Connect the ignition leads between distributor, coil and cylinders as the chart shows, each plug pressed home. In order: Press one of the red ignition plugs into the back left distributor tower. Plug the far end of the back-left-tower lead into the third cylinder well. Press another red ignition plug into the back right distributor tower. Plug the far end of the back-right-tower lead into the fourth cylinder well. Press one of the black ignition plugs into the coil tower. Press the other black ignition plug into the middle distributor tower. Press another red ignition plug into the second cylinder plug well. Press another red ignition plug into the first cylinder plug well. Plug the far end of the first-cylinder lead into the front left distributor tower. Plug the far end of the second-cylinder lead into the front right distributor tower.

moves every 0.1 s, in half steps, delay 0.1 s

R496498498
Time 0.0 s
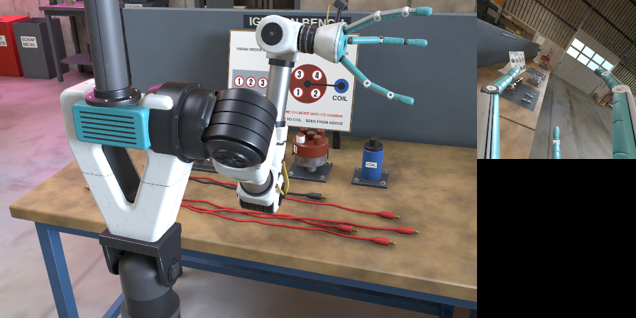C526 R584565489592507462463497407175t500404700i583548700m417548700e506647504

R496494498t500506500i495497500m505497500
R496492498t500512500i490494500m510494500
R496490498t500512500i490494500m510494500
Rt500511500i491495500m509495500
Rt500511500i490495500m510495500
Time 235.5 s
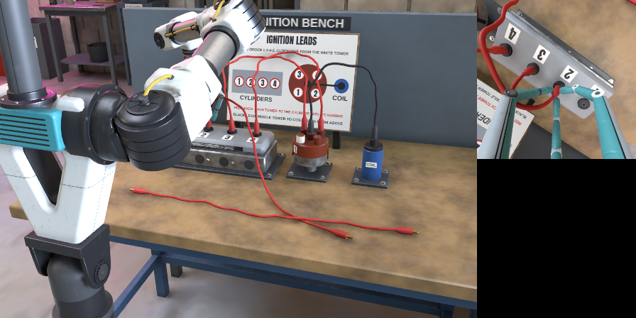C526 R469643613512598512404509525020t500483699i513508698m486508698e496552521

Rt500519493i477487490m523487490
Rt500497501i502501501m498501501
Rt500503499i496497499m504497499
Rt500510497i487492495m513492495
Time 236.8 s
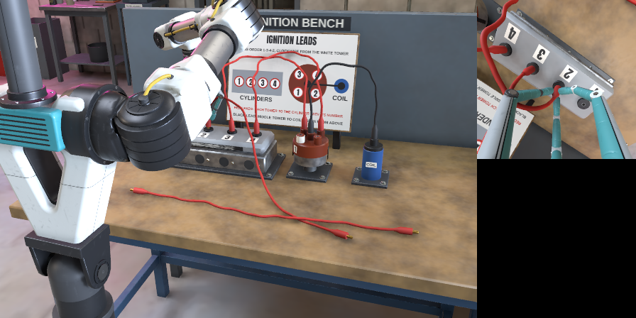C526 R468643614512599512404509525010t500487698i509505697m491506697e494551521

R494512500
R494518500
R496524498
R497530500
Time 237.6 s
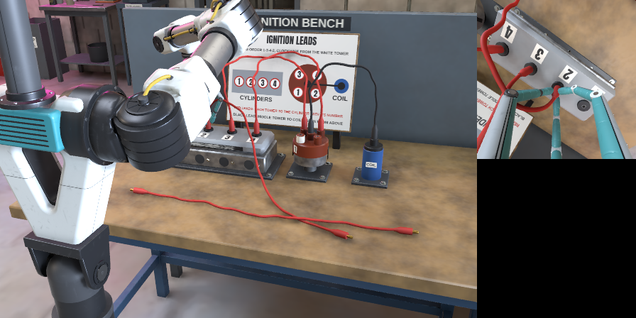C526 R468645613513598513404509525010t500486697i509504697m491505697e494553522

R497502500
R497494500
R497490500
hold
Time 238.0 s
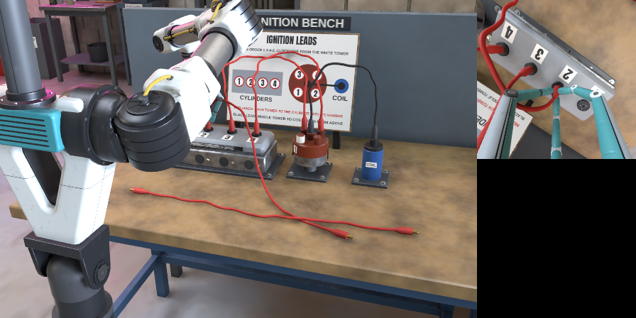C526 R468645613513598512404509525010t500486697i509504697m491505697e494553522

hold
hold
Rt500520493i475486489m524486489
R496492498t500509497i488494495m511493495
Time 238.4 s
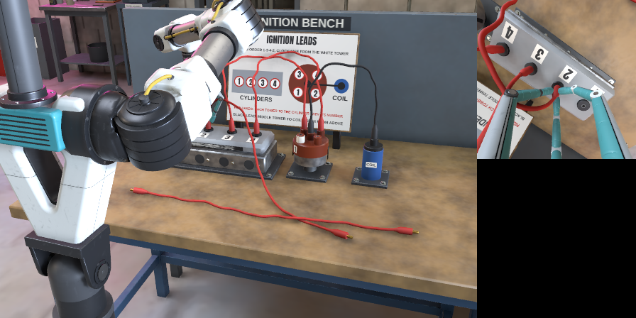C526 R468644613512599512404509525010t500486697i509505697m491505697e494553522

R492478494t500497501i503503501m496502501
R485460489t500493502i509506502m491505502e498474491
R473442471t500492502i510507502m490506502
R459438451t500493501i507504501m493504501
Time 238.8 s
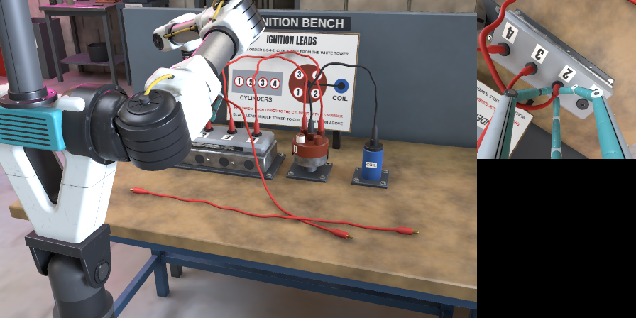C526 R468642613512598512404509525018t500483699i512507698m487507698e495551521

R442442428m498501500
R430448410t500499500m501500500e516438466
R421452397t500502500i499500500e512436464
R417454392e506436464
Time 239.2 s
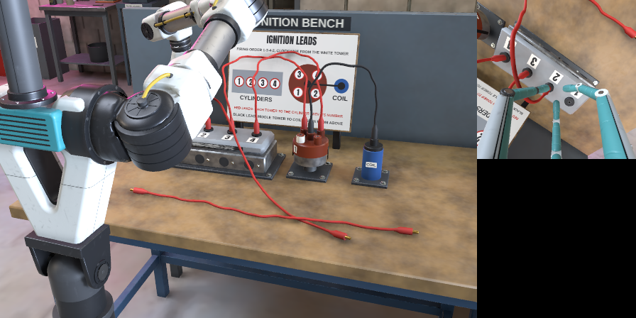C526 R460633604512598513404509525033t500476700i519511699m481511699e497542517

R416456391e503442466
R417456392e497446469
R422458398e494450471
R427462407e489456475
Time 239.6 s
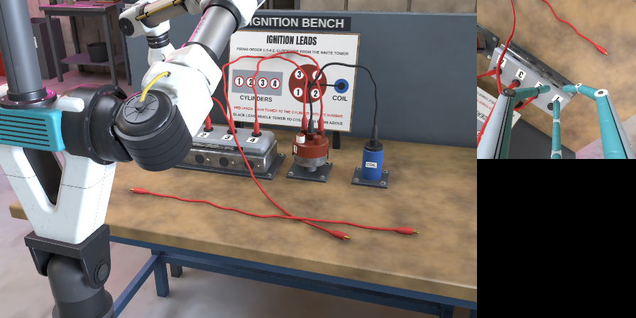C526 R447626587512598513404509525030t500478700i518511699m482511699e497531511

R437468419e490464479
R449474436e490472485
R467482457
hold
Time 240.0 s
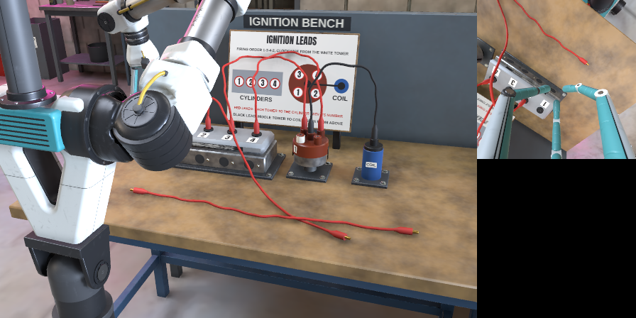C526 R437621574512598513404509525030t500478700i518511699m482511699e495524507

hold
hold
R496498498
hold
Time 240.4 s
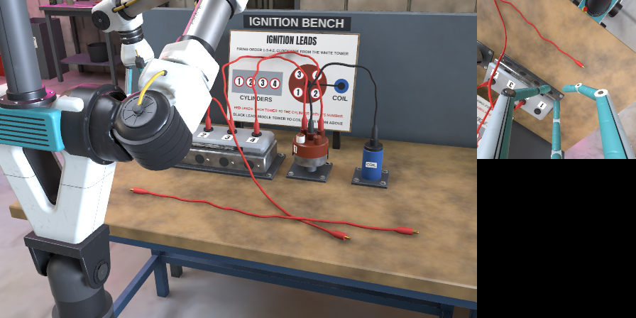C526 R435620571512598512404509525030t500478700i518511699m482511699e495523506

hold
hold
R496500498
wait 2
R496506498500504506500
R495512497499510511500
R492522494497516518500
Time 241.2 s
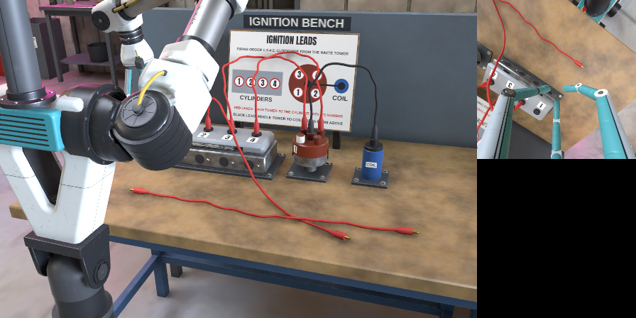C526 R435620571511599512404508526030t500478700i518511699m482511699e495523506

R489532491494522524500
R488540489493526529500
R487544488491530533500
R487548488493532535500e556542495
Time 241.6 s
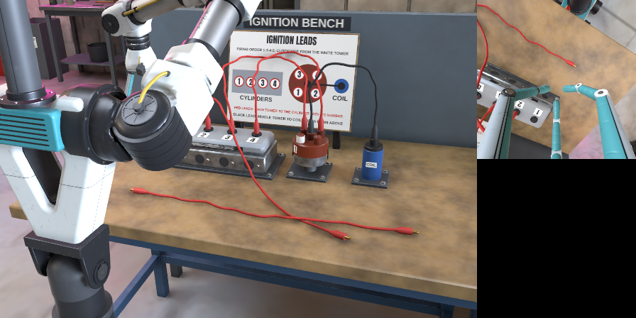C526 R433626569499600508407496537030t500478700i518511699m482511699e500527507

R487548485491532536500e556542492
R487550485491532536500
R486550483493532538500
R487552485493532538500
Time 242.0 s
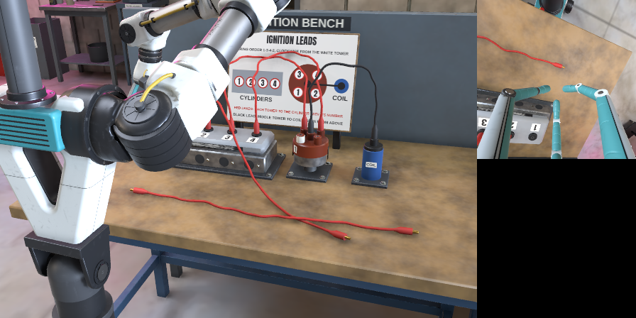C526 R430634567481598506417481553030t500478700i518511699m482511699e508534506

R487552485493534538500
R484552484493534538500
R484552484490534537500e555556482
R485552482491532539500e551554480
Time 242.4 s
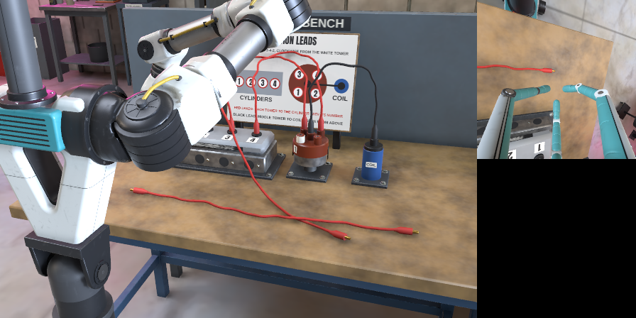C526 R427642565463593507434468568030t500478700i518511699m482511699e518542504

R486552483493532538500e550554479
R485554482493532538500
R485554482493532538500
R485554482491532536500
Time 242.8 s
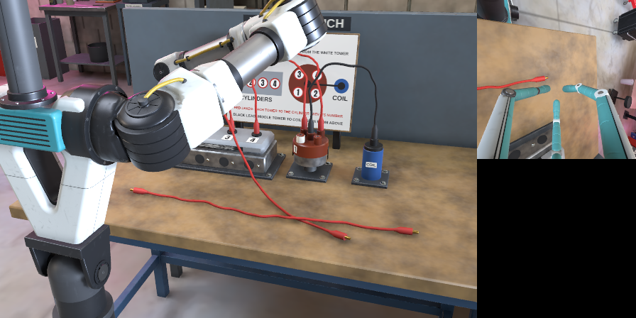C526 R424650563446583511455461580030t500478700i518511699m482511699e525550501

R485554482491532536500
R483554483493534538500e534560482
R485552482494532536500e540578476
R483548480494528534500e545604470
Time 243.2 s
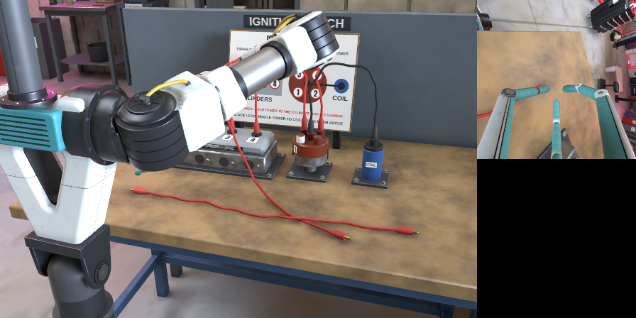C526 R421658561433572518478458588030t500478700i518511699m482511699e531559498

R483540480493524529500e552628456
R486534483494520524500e545626454
R490522488497516518500e534604456
R492516491499510511500e520564470
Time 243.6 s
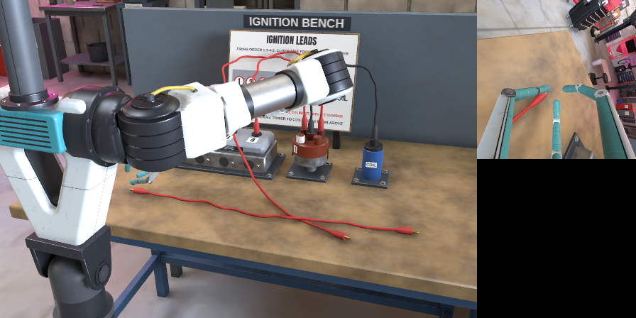C526 R418664559425562525496459591030t500478700i518511699m482511699e538576493

Re510532484
hold
hold
hold
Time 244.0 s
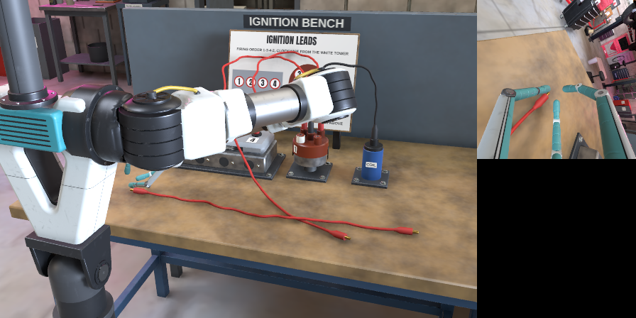C526 R418665559424559527501460591030t500478700i518511699m482511699e540585490

R502506496
R507514496500502500500
R515524496
R519530495
R516534494
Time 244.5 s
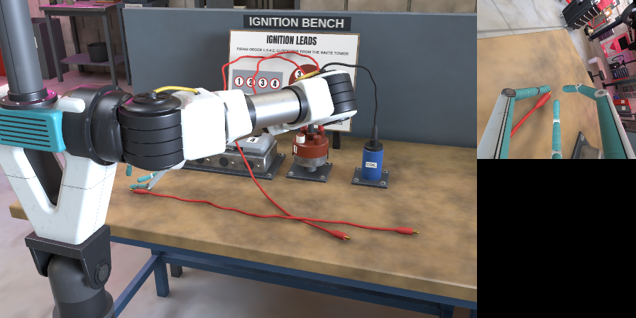C526 R419667558424559527501460591030t500478700i518511699m482511699e541586489

R512536495
R505534496
R502528496
R497518497
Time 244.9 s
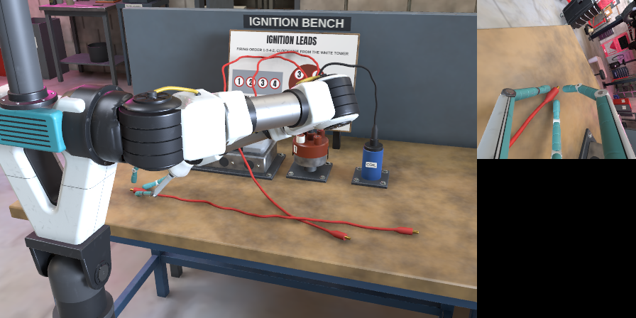C526 R422673558424559527502460591030t500478700i518511699m482511699e541588488

hold
Rt500499501i499499500m501498500
Rt500505499i491494497m508493497
Rt500511497i484490494m516489494
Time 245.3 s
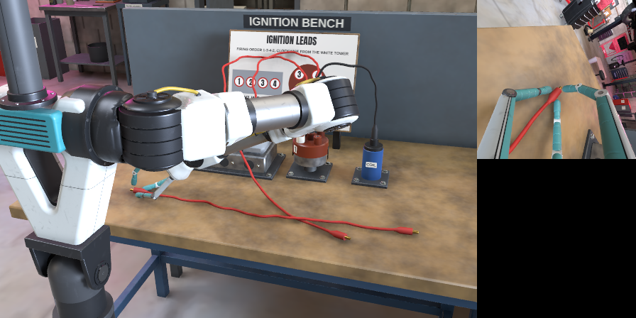C526 R422673557424558527502459591027t500482698i518511699m483512699e541589488

Rt500514496i481488493m519488493
Ri487493495m516488493
Rt500511497m516487494
Ri486493495
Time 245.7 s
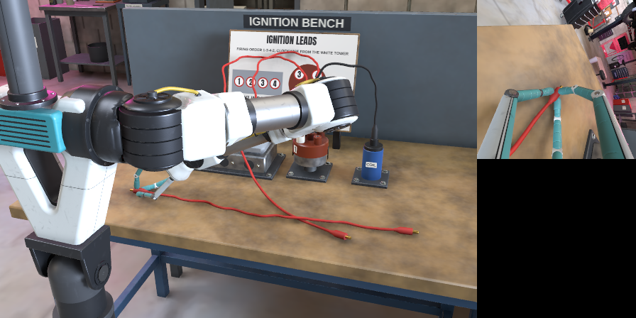C526 R422674558424559527502460591012t500487697i510505696m489509698e541589488

Rm515487493
hold
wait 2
Ri486494495m515486493
hold
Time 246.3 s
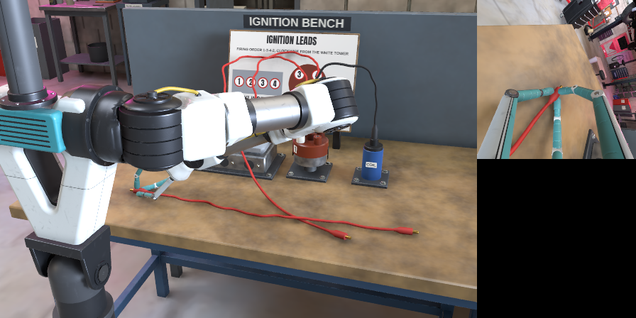C526 R422674558424558527502459591012t500487697i510505696m489509698e541589488

hold
hold
R498490501
R498474501m514485492
R498448501502498496500e503442503
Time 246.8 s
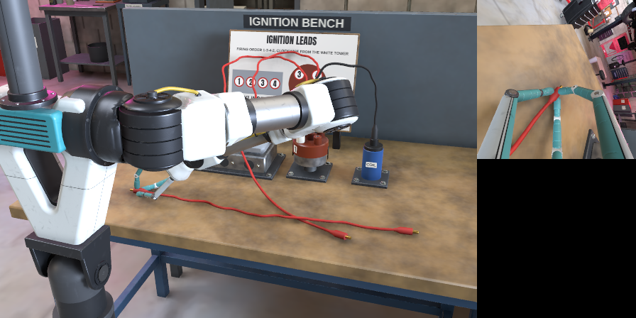C526 R422674558424559527502459591012t500487697i509505696m489508698e541589488

R497424503504494492500t500508497i496500499m509489495
R497410505506488482500i497500500e492394515
R498406513508482472500i498499500m511490495
R496412514510478465500
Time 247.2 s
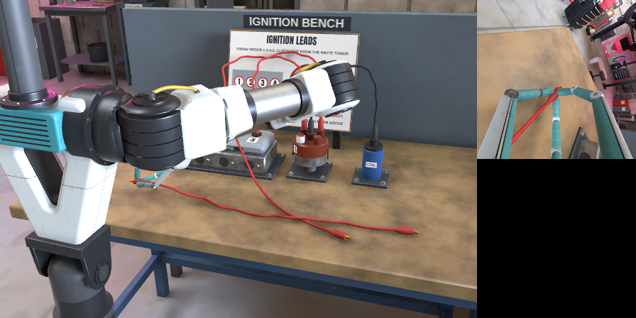C526 R423665559425561527498458591012t500486698i507505696m487507698e541579489

R497416515512476461500
R496420517512474458500t500508498i497498499
R499424517512474458500
R499424517512474458500e454412520
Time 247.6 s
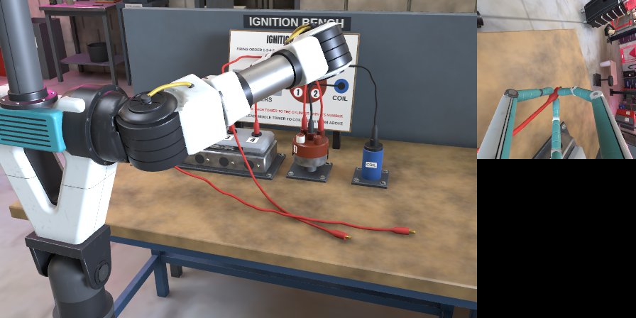C526 R424652561435573522479455587012t500486698i507505697m487507698e536561493

R499424517513474460500i498498499e452414517
R499424517513474460500
R497426515513474460500
R496426517512474458500t499509497
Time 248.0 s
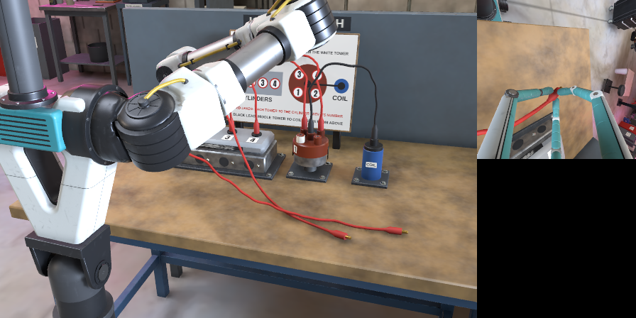C526 R425641564450584520457456579012t500486698i508504696m487506698e528547497

R496426517512474458500t499509497
R496426517512474458500t499509497i498498500e440430509
R497426515513474460500
R499428517515474459500
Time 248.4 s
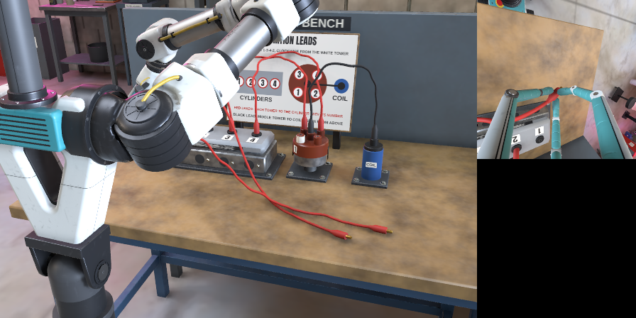C526 R426630567466592520437462568012t500486698i508504696m487506698e519536499

R498430520515474459500
R502440527512474458500
R507450536512474458500
R512462548513474460500t499510497i499499500m512491495e438468516
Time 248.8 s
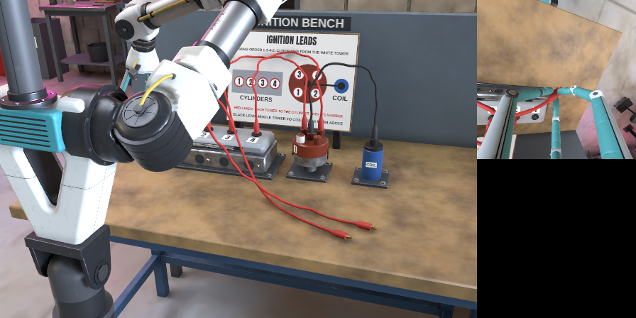C526 R427620570484596524421473555013t500486698i508504697m487506698e509526500

R515474558513474460500
R522488570515474459500
R526500580515476459500
R532516594515476459500e441512539
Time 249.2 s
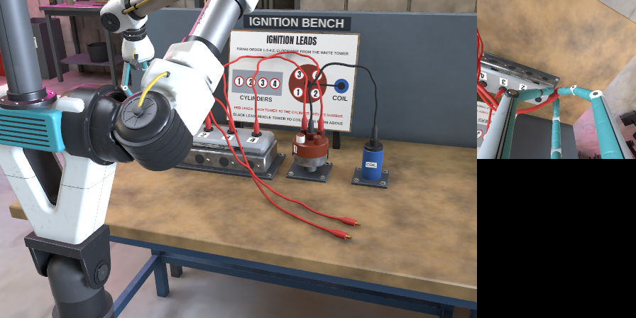C526 R431615579501596529410488541013t500486698i509504697m487507698e499522503

R535526604513474460500e442522543
R537536610513474460500t499509497m512490495e444530545
R542544611515476462500t499509497e448538547
R541560604513478466500t499510496i496497498m514489494
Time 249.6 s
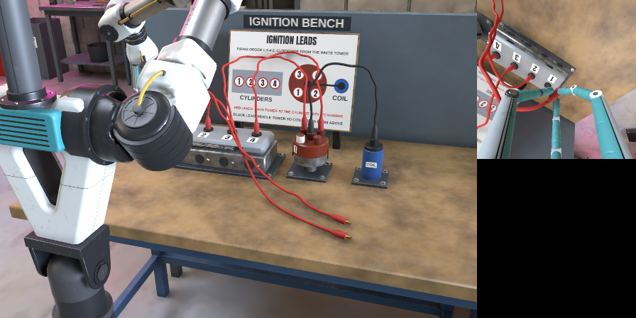C526 R438619596516591537404506528012t500486698i509504697m487507698e490525509

R539570596511482473500t499512495i494496497m516487492
R533578577509486479500t499514495i492495497m518486492
R528576558t499513495
R519566539505496493500t499513495m518486492e489548527
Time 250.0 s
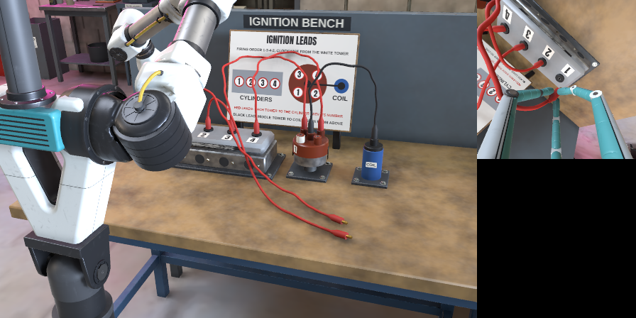C526 R445629612527586544404520519011t500487698i508504697m487507698e484533517

R513550525t499511496i497498498m515488493
R506532513t499508497i500499500m511490495
Rt500508498i493496497m513493496
hold
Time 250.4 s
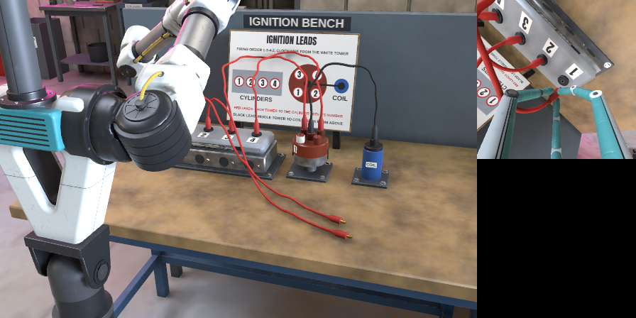C526 R448638618528584546404523517012t500487697i508504697m487507698e483539520

R499500498
hold
hold
hold
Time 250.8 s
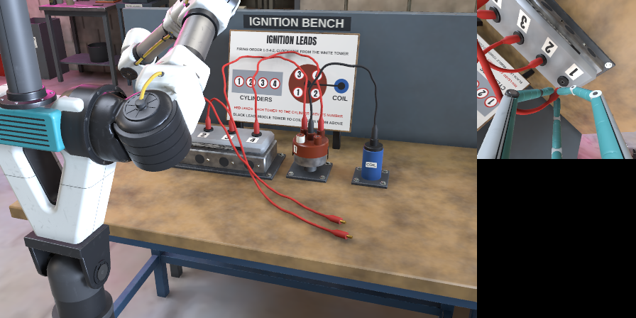C526 R448639618528584546404523517011t500487698i508503697m488508698e483540521

hold
hold
hold
hold
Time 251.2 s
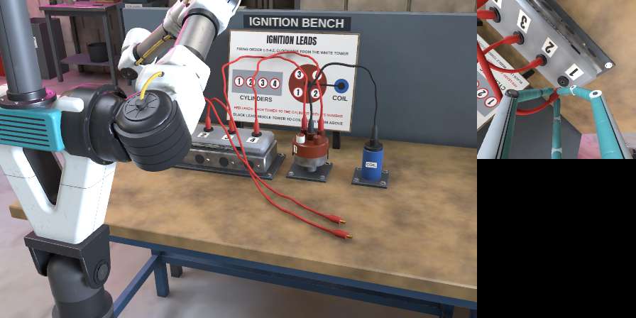C526 R448639618528584546404523517011t500487698i508503697m488508698e483540521

hold
hold
hold
hold
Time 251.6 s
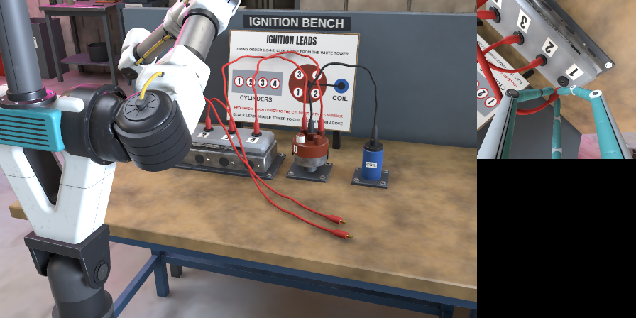C526 R448639618528584546404523517011t500487698i508503697m488508698e483540521

hold
hold
hold
hold
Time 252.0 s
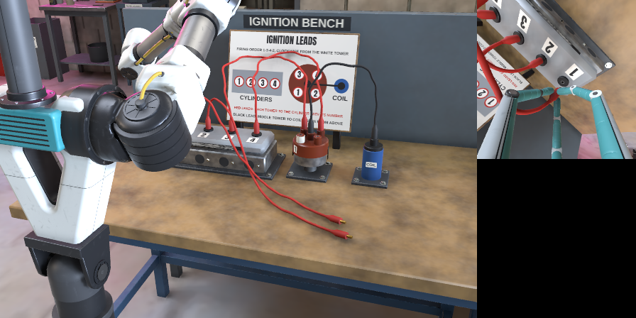C526 R448639618528584546404523517011t500487698i508503697m488508698e483540520

hold
hold
hold
hold
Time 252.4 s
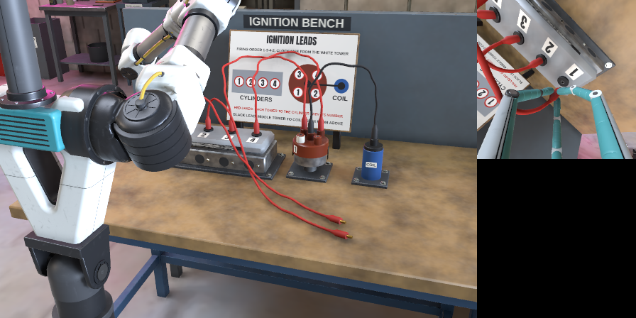C526 R448639618528584546404523517011t500487698i508503697m488508698e483540520

hold
hold
hold
hold
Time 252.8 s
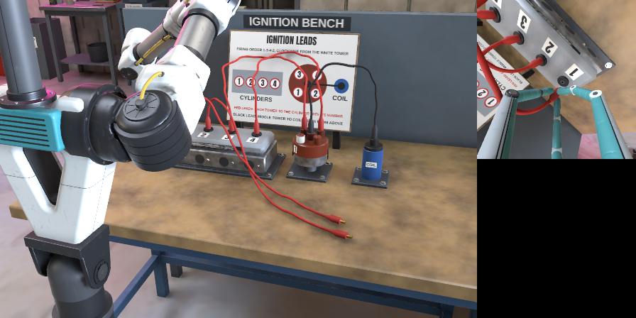C526 R448639618528584546404523517011t500487698i508503697m488508698e483540520

hold
hold
hold
hold
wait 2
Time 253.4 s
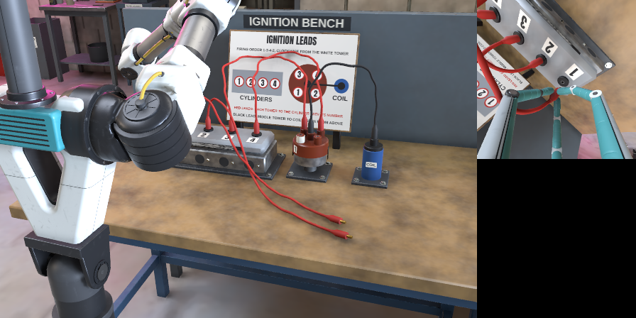C526 R448639618528584546404523517011t500487698i508503697m488508698e483540520

R499498498496494498500
R502500499492488496500
R503502500488484495500
R503504500485480494500
R501502502485478494500
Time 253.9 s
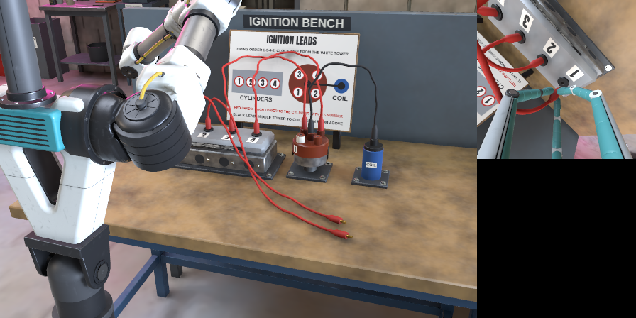C526 R449640618527585545404524512011t500487698i508503697m488508698e483541521

R500502500485478494500
R500502500485478494500
R502504499485480494500
R501504502488482495500
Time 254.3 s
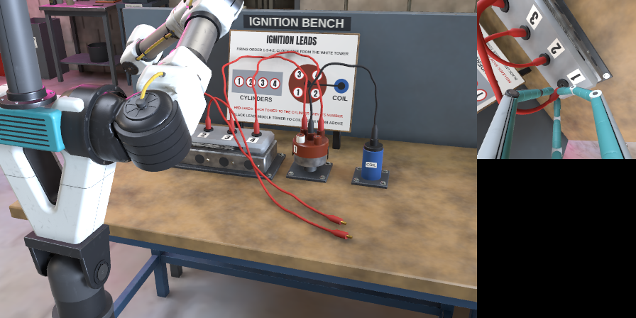C526 R449640618524588541404528498011t500487698i508503697m488508698e484542521

R501502502490486495500
R500498500495490497500
hold
hold
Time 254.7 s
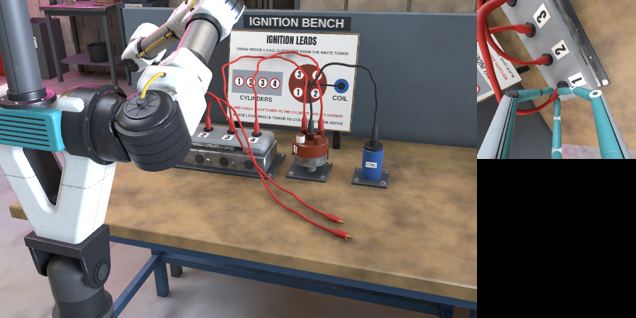C526 R450641618523590537405530488011t500487698i508503697m488508698e484544522

hold
hold
hold
hold
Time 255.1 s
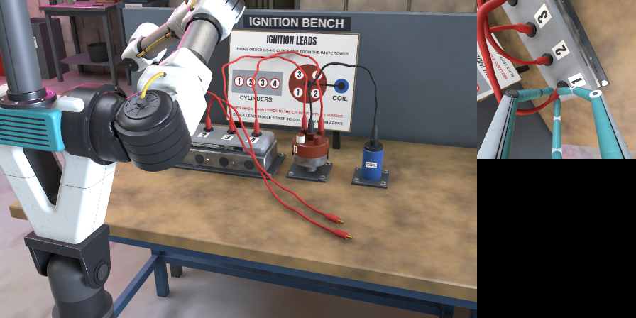C526 R450641618523590537405530487011t500487698i508503697m488508698e484544522

hold
hold
hold
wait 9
R496500498
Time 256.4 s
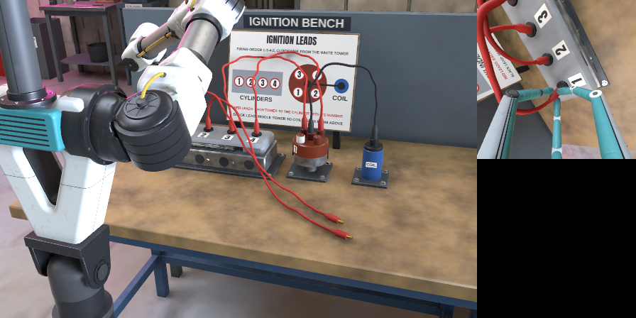C526 R450641618523590537405530487011t500487698i508503697m488508698e484544522

hold
R494504500
R496504498e494502502
R496506498
R496508498
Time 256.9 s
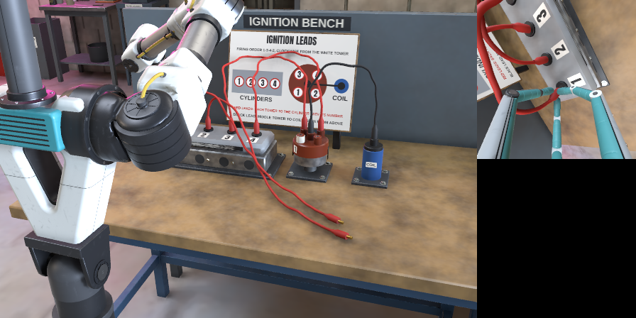C526 R449642618523590537405530487011t500487698i508503697m488508698e484544522

R496510498
R499512498
R499508498
hold
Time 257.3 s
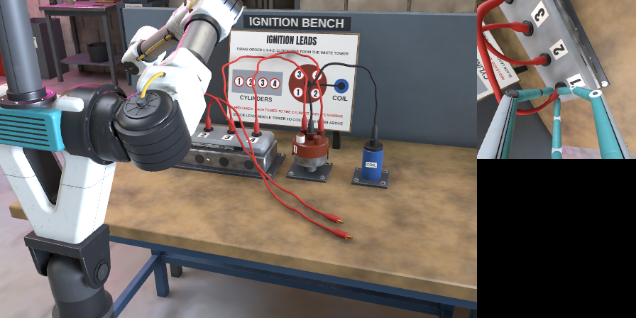C526 R449644618523590537405530487011t500487698i508503697m488508698e484544522

Rt500511497i490496497m514490495
Rt500513496i488495495m517489493
Rt500515495i486493494m519488492
hold
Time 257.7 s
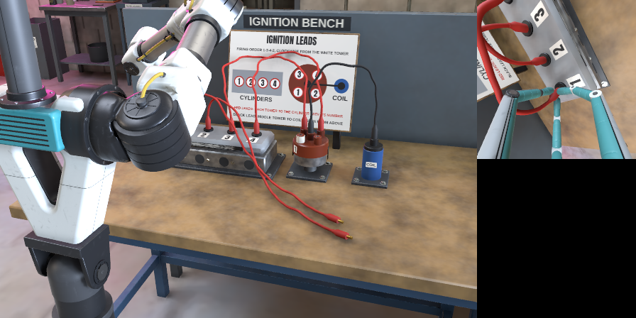C526 R449644618523590537405530487011t500487698i508503696m488508698e484544522

R497504500t500522491i477488489m528483486
R497510500t500524490i474486487m531481484
R497514500t500525490i473486487m531480484
R499520498
